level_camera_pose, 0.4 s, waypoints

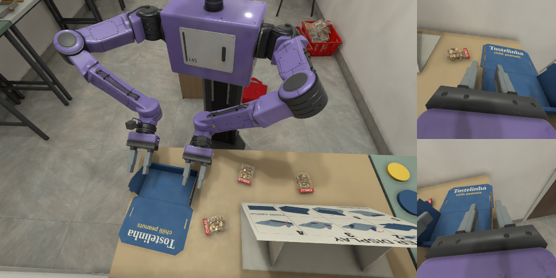R -251 628 302, -14 39 -91, -99 -4 14, 40. L -70 649 261, -21 35 -92, -98 0 22, 40. Base. Camera 715, -2 83 56, 100 3 0
R437657326486539409401496514040 L482662315479535408402500522040 B500500500

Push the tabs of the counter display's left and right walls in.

R437666325481534408402500521028 L483666314480534408402500521028
